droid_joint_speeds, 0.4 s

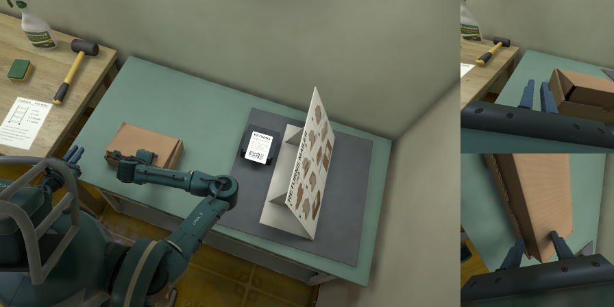R joints 76 21 -97 116 42 -90 8, 431 -27 115, 51 -1 -86, 86 -1 51, 54. L joints 35 70 -91 138 -44 -74 104, 395 240 132, 97 -1 -25, -1 -100 -2, 14. Torso joints 432. Base. Camera 18 -396 1262, 43 9 -90, 29 -95 5

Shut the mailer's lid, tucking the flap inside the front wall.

[0.01, -0.01, 0.28, -0.41, 0.91, 0.05, -0.50, 0.44, 0.00, 0.00, 0.00, 0.00, 0.00, 0.00, 0.00, 0.87, -0.001, 0.000, 0.000, 0.000]
